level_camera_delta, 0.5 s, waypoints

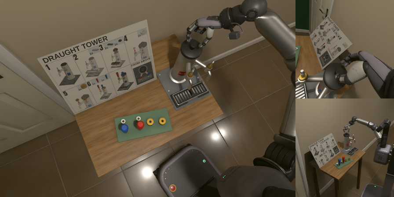R 212 583 412, -19 94 -28, -83 0 55, 33, tips 12 16 104, 20 62 106, 5 62 105, -8 34 54. Base. Camera 1668, 6 95 31, 100 -7 0

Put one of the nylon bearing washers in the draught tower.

R484504484503494499501t500499500i500500500m500500500r500500500 B500500500
